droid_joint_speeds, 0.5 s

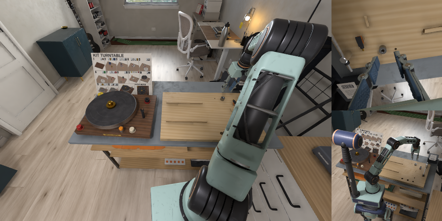R joints 37 40 3 74 5 55 -35, 572 -348 149, 21 -2 -98, 5 100 -1, 40. Torso joints 356. Base. Camera -2 124 640, 66 -9 -74, -14 -99 0

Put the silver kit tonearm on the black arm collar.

[0.28, 0.55, -0.02, -0.92, 0.08, 0.35, -0.14, 0.71, 0.000, 0.000, 0.000, 0.000]
